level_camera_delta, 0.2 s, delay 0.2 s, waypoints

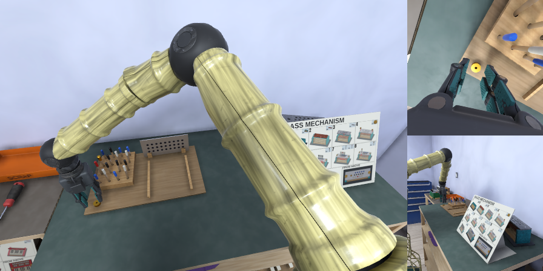R -407 627 387, 1 100 0, 89 -1 46, 36. Base. Head -5 41. Camera 693, 0 65 76, 100 0 0

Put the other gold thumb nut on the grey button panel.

R502501501500500500500 B500500500 E497500
